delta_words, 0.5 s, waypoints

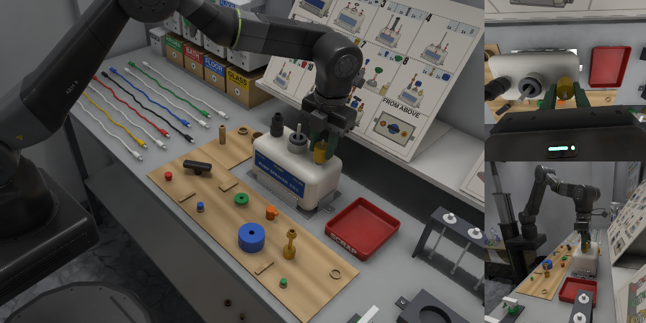R 186 572 721, 0 100 0, 72 0 -70, 32. Base. Camera 1510, 1 65 76, 100 -1 0

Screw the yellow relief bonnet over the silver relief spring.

R down 1 cw 17 open 15 B500500500
